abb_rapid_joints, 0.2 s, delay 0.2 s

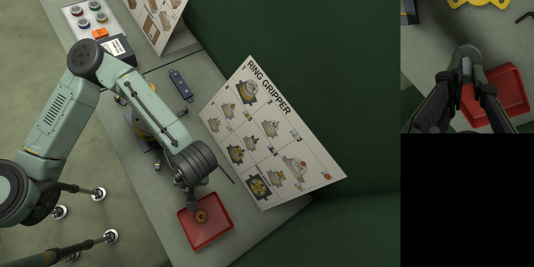R joints -45 107 72 117 -113 -97 -144, 607 -123 110, 0 0 -100, 92 -39 0, 12. Torso joints 613. Base. Camera 537 -190 760, 24 27 -93, 90 -42 11
MoveAbsJ [-44.7,106.7,72.1,117.2,-113.0,-97.3,-143.9], vmax, fine, tool0;
g_MoveTo 12.0;
Set_torso [613.1];
Set_base [0.0,0.0,0.0];

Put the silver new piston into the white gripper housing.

MoveAbsJ [-55.2,107.5,63.4,116.0,-118.1,-104.4,-135.9], vmax, fine, tool0;
g_MoveTo 0.3;
Set_base [-0.2,0.1,0.0];
